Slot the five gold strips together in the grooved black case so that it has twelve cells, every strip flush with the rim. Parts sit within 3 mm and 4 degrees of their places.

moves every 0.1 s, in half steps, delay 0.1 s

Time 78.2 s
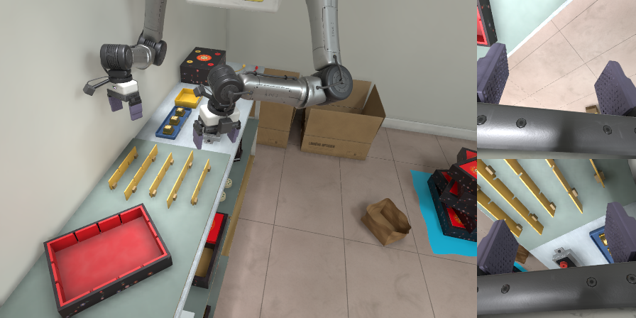C541 R414650468502599485421510561094e419630552 L488641424486599505588511546094e569610454

hold
R503502503
R514510508497496503500
R534522516493490510500e523498536
R558532529489484514500e539496557
R580532538485480516500e549490576
R594526547480476517500e555482590
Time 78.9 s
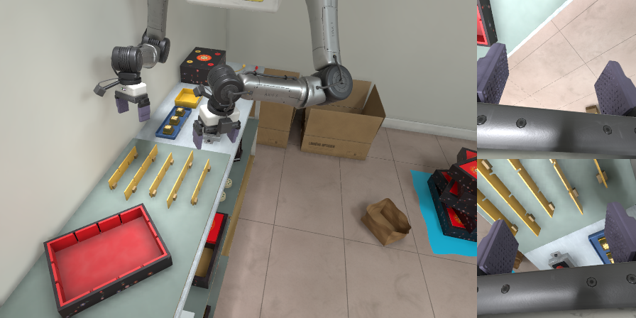C541 R420654471497598481417508555094e423629559 L488641424486599505588511547094e569610454

R600512549476474516500e558474595
R598500548476474513500e557468591
R588488541478476509500e549466578
R570482531482482507500e536470560
R544486521487488504500e523480539
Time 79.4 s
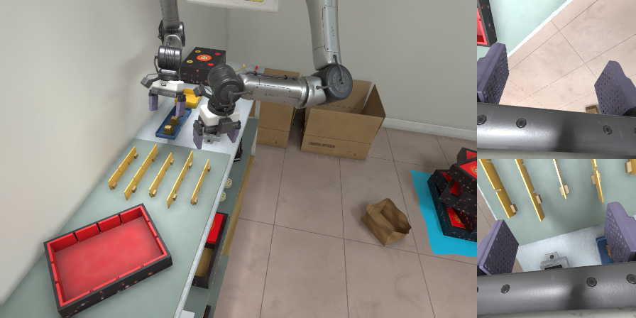C541 R445656483491592461406505534094e437622582 L488641424486599505588511547094e569610454

R520494508
R504498501
hold
R500500500
hold
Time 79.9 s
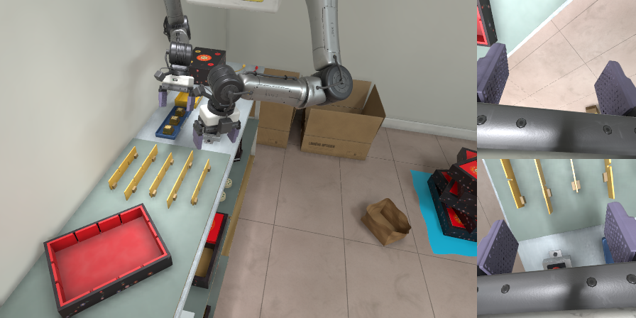C541 R451654486491589455404505529094e440620587 L488641424486599505588511547094e569610454

L510500507500504500500
L524500515501510501500
L546500528503520500500
L564500537506526500500
L574500544506532500500
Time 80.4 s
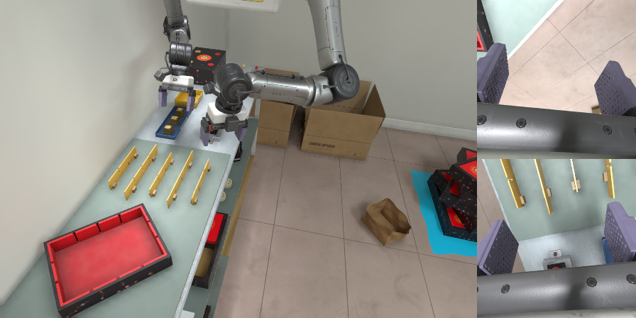C541 R451654486491589455404505529094e440620587 L495641428486599507592510538094e574610455

L578500545506532500500
L578498545506534500500
L580498547507534498500
L580500547507532498500
L579500548507532498500
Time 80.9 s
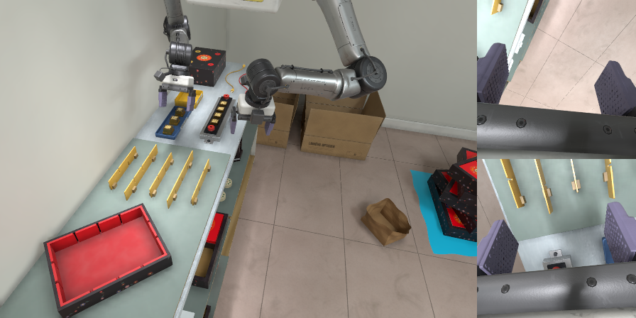C541 R451654486491589455404505529094e440620587 L518641441490598517599509506094e598605462

L577500547504534499500
L578500545504534499500
L578498545506532497500
L580498547507532496500
L580500547506532497500
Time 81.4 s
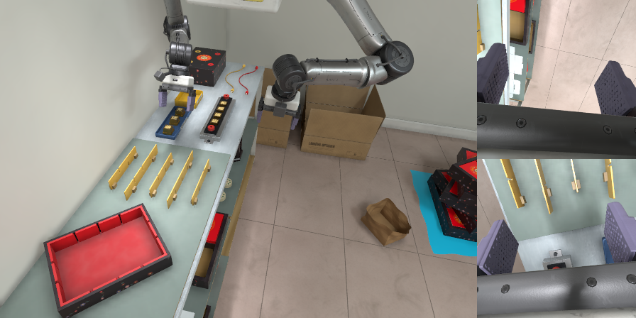C541 R451654486491589456404505529094e440620587 L536640452497597523598508480094e613597468

L580500544506532497500
L580498544506534497500
L581498545504534496500
L581500545504532496500
L581500545504532496500
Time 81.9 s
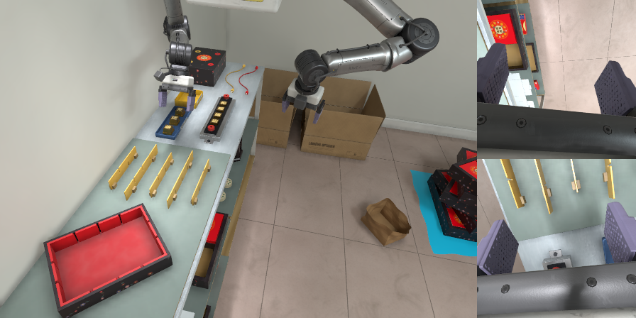C541 R451654486491589456404505529094e440620587 L557640464507596526587506452094e629584477

L577498544504532496500
L574498541504530496500
L560498533503526497500
L544500523500518497500
L523500514500510497500
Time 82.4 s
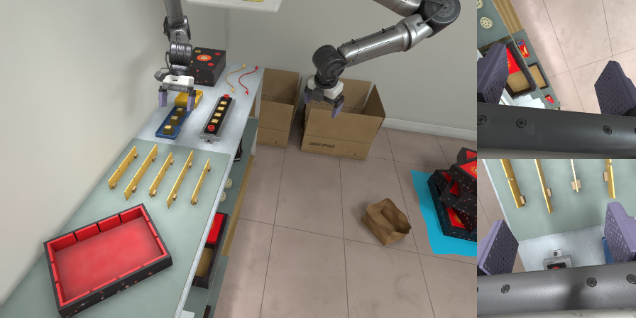C541 R451654486491589456404505529094e440620587 L575640475517595526572506431094e640567485

L509500506501504499500
L501500501
hold
hold
B500500498
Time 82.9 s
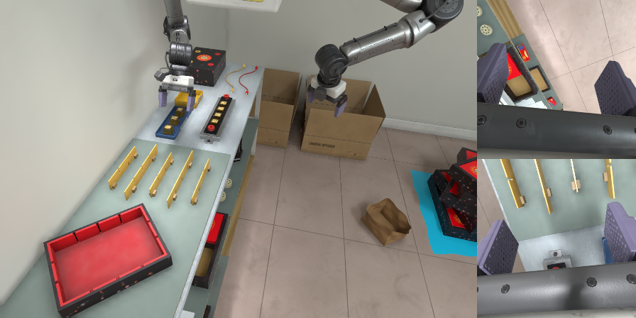C541 R451654486491589456404505529094e440620587 L578640476518595525570506429094e641564486

B500500493
B500500486
B500500480
B501500473
B501500466
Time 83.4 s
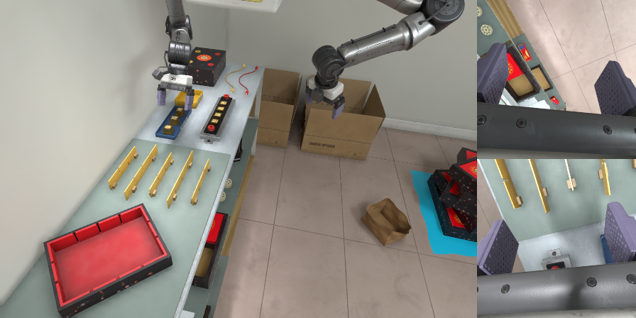C541 R449654488489589456406505533094e442620589 L575640473520595525567506426094e639564481

B501500460
B501500455
B501500449
B501500444
B501500439
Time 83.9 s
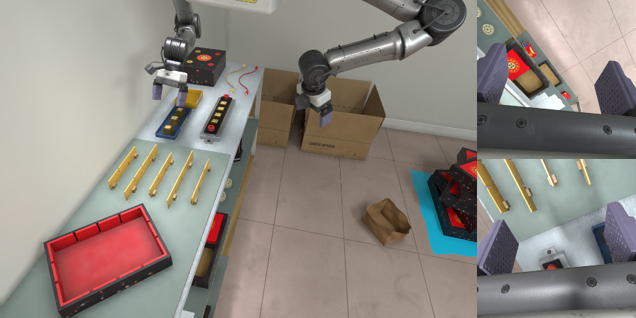C541 R441654496482589458412505548094e451620596 L563640461523595521554506416094e629564460

B502501434
B502501429
B502500426
B502500422
B502501419
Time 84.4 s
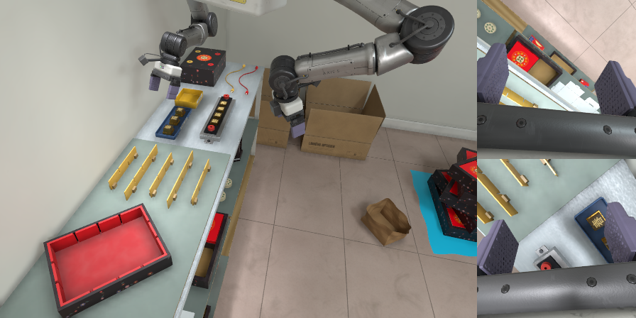C541 R433654511472589464427505568094e466620605 L542640446528595515531506405094e607564430

B502502417
B502502415
B502501413
B502501412
B502502411
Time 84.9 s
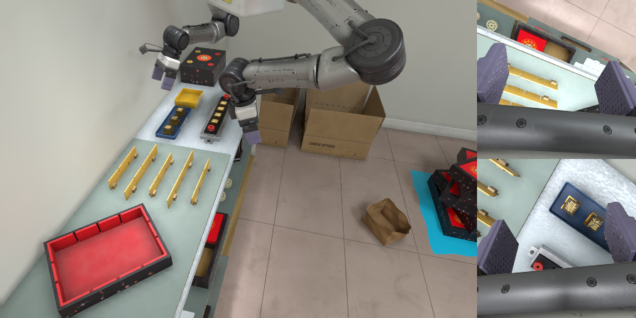C541 R429654531463589474451505587094e489620611 L513640436531595505501506400094e570564402

B502502412
B502502412
B501502413
B501502414
B501502417
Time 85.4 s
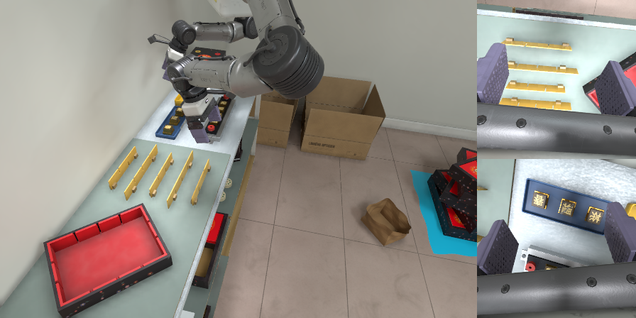C541 R432654552457589487481505598094e514620609 L481640435531595495469506405094e524564384

B501502419
B501502422
B501501426
B500501430
B500502434
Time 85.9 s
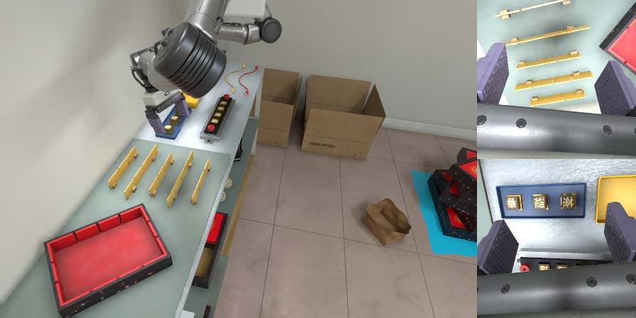C541 R440654570455589500510505599094e535620600 L454640443529595487443506418094e480564382

B500502439
B500501444
B500501449
B501501454
B500501460
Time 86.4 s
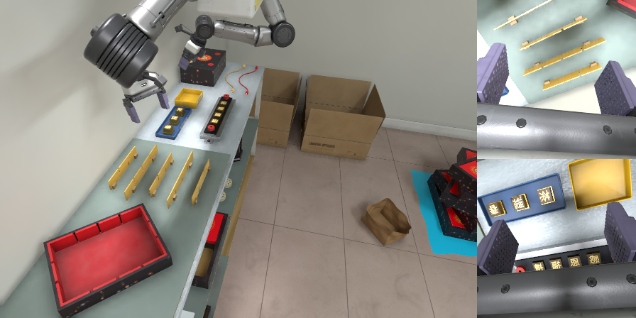C541 R449654581456589509530505595094e549620590 L437640454525595481428506431094e449564389

B500501466
B500501473
B500500480
B500500487
B500500493
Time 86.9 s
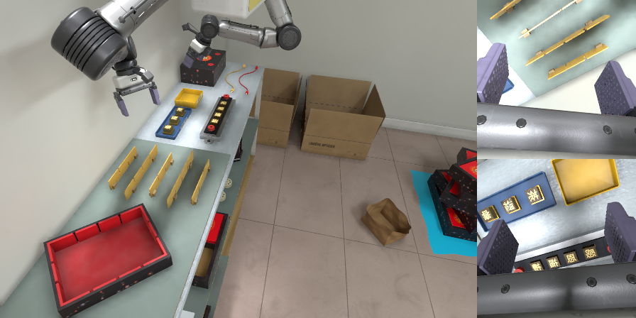C541 R455654585457589514540505591094e556620583 L429640460523595479421506439094e432564396

hold
hold
hold
hold
R500506500 L500506500
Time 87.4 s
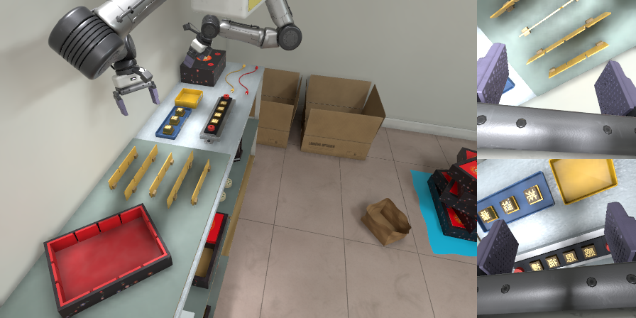C541 R455654585457589514541505591094e556620583 L429640461523595478420506440094e431564396

R500520500e500518500 L500520500e500518500
R500536500e500536500 L500536500e500536500
R500548500e500546500 L500548500e500548500
R500550500e501544501 L500550500e501548501
R500548500e501542501 L500548500e500546500
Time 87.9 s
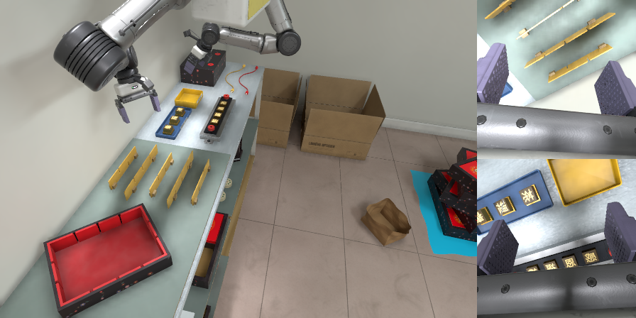C541 R455662585457589514541505591094e556626583 L429648461523595478420506440094e431571397

R500538500e500542500 L500538500e500540500
R500522500e499536499 L500522500e499528499
hold
hold
hold
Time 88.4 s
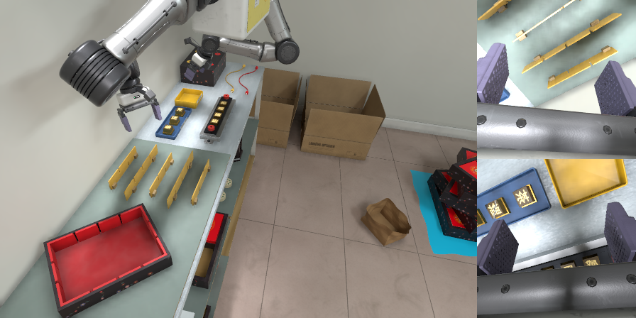C541 R455669585457589514541505591094e556635583 L429655461523595478420505440094e431579396

L500502500
hold
L499504499500502500492
L497510497499508499500
L494520494496518499484
L490532493493528499500
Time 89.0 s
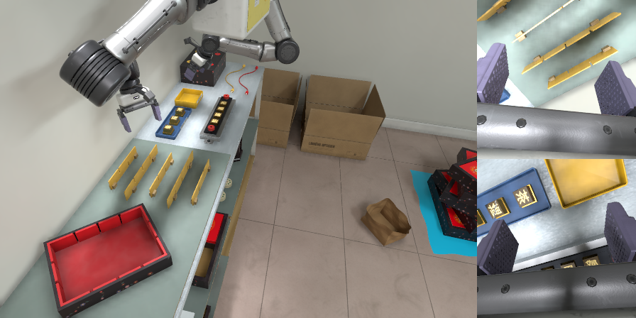C541 R455669585457589514541505591094e556635583 L428656460523595478419506442091e431580397

L486540492490534499488
L486544492490536499500
L484546490490538499492
L484546490490540499500
L483546489490540502492
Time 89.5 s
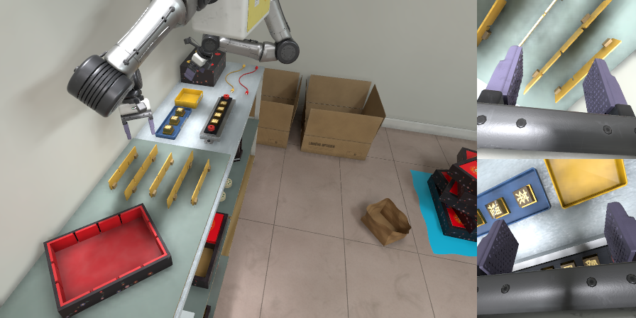C541 R455669585457589514541505591094e556635583 L425666458516592464405504468062e430590401

L484548490489538503500
L484550490489538503492
L483552492490538502500
L483560492492534503492
L484570493493532504500
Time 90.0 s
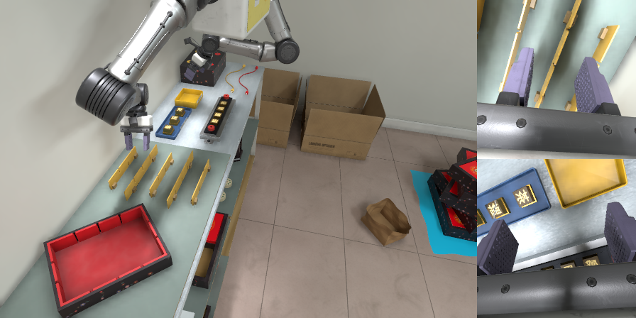C541 R455669585457589514541505591094e556635583 L420680455498588452400501506041e429601407

L491568494494524503492
L496554499496514501500
L497534500
hold
hold
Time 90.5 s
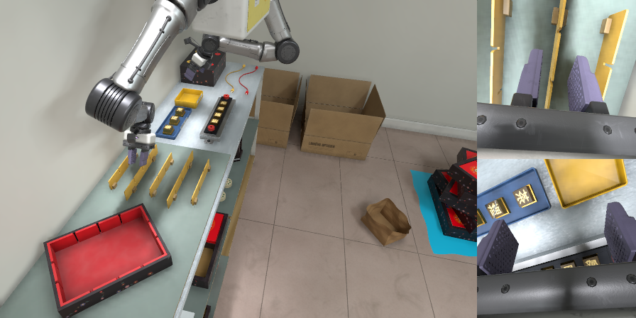C541 R455669585457589514541505591094e556635583 L418694455489586450402500520030e430607411

L501500499
hold
hold
L499510501
L499524501
L500536500
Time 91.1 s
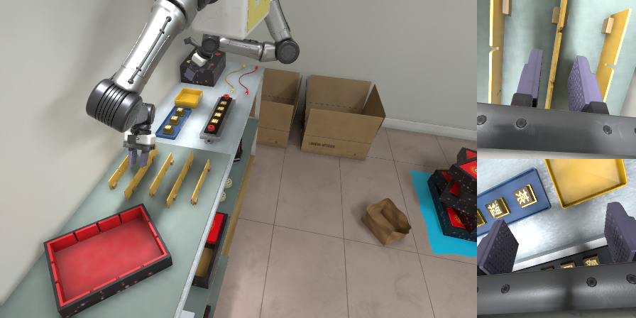C541 R455669585457589514541505591094e556635583 L418695455489586450402499520030e430607412

L501540501
L500536500
L500528500
L500516500
hold
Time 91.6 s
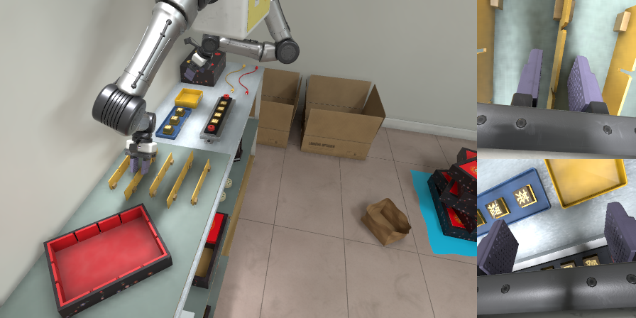C541 R455669585457589514541505591094e556635583 L418704455489586450402500520030e431612415

hold
L499500501501500501470
hold
L500500500
hold
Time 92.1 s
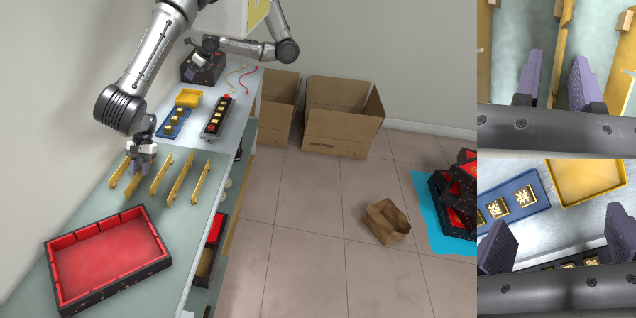C541 R455669585457589514541505591094e556635583 L418705455489586450402499520030e431613415

hold
hold
hold
hold
hold
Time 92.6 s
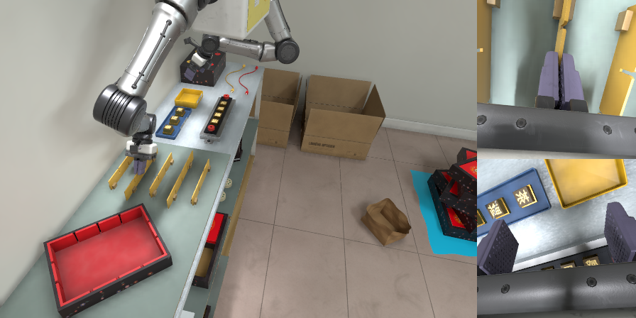C541 R455669585457589514541505591094e556635583 L418705455489586450402499520002e431612415

hold
L501484499
L501466499
L501444499
L500430497499502499500
L497430480499506499500
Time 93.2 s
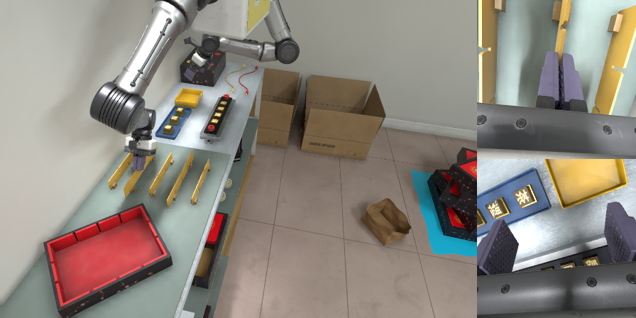C541 R455669585457589514541505591094e556635583 L418698455489586451402499520002e431609413

L492442459500512500500
L489460431500518500500
L484472410500526500500
L483484397500530500500
L483492394500530500500
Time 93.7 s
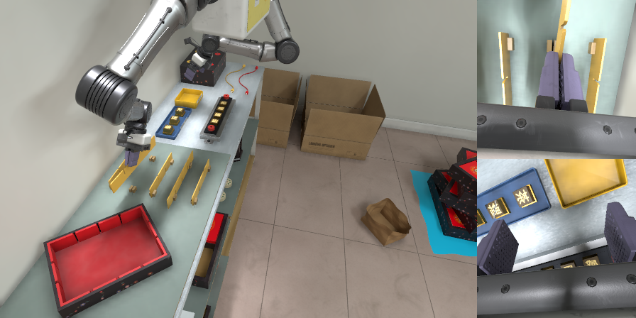C541 R455669585457589514541505591094e556635583 L416685442483586452406499533002e431593401

L481496393500530500500
L483498391500532500500
L483500391500532500500
L483500391500532500500
L481500393500532500500
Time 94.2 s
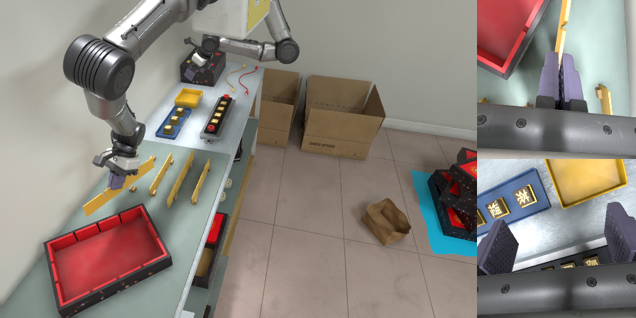C541 R455669585457589514541505591094e556635583 L412684413470586459419499558002e436573393

L483500394500530500500
L484504398500530500500
L486508405500528500500
L487514418500524500500
L492520434499520499500
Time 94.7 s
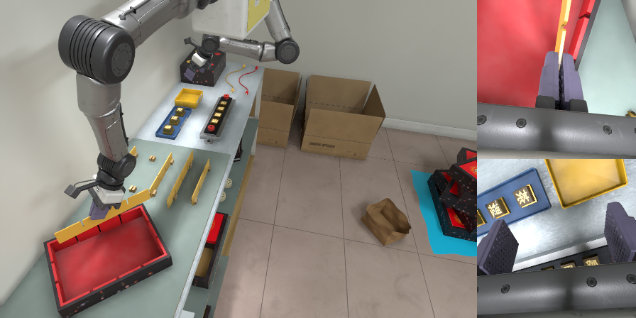C541 R455669585457589514541505591094e556635583 L407685386460586469438499578002e438565390

L495522462500512500500
L497520483
L497514497499500501500
L499510501
hold
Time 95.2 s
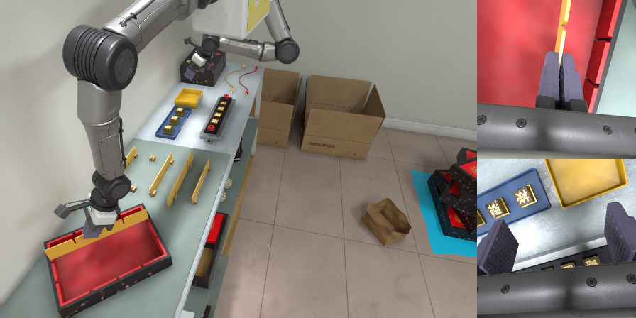C541 R455669585457589514541505591094e556635583 L406690377457586473446500584002e438569391

hold
L500500500
hold
L500502500
L500506500
L501512499
